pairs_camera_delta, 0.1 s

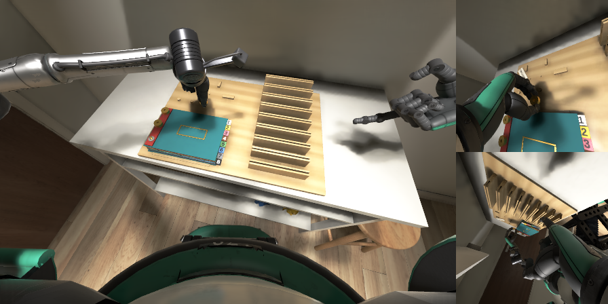R 315 -126 309, -90 -43 -7, -31 52 80, 56, tips 17 21 106, 26 143 97, 6 40 64, -10 38 59, -21 38 54. L -77 -163 507, 1 49 87, 21 85 -48, 16, tips 15 -31 124, 24 -62 125, 6 -61 125, -10 -42 56, -22 -42 51. Base. Head 1 52. Camera 446, 0 -49 -87

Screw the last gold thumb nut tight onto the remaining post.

R: position x=+0 y=+0 z=+0 rotation rx=-0.1 ry=+0.2 rz=+0.0 grip=-1 index index_x=+0 index_y=-1 index_z=+0 middle middle_x=+0 middle_y=+0 middle_z=+1 ring ring_x=+0 ring_y=+0 ring_z=+0 little little_x=+1 little_y=+0 little_z=+0 | L: position x=-41 y=+30 z=-16 rotation rx=-0.5 ry=-4.7 rz=-7.9 grip=-15 thumb thumb_x=+3 thumb_y=-20 thumb_z=-7 index index_x=-2 index_y=+10 index_z=-3 middle middle_x=+0 middle_y=+9 middle_z=-4 ring ring_x=+0 ring_y=+0 ring_z=+0 little little_x=+1 little_y=+0 little_z=+0 | base forward=+0 left=+0 turn_left=+0.0 | head pan=+0.1 tilt=-0.1
